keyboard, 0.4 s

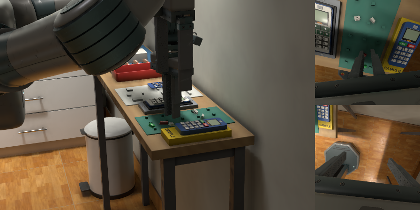R 22 301 1015, 0 100 0, 30 0 -95, 128. L 25 520 1385, 0 100 0, 63 0 -77, 20. Camera 555, -1 34 94, 100 3 0

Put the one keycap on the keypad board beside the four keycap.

L> d2 f7 s9 e4
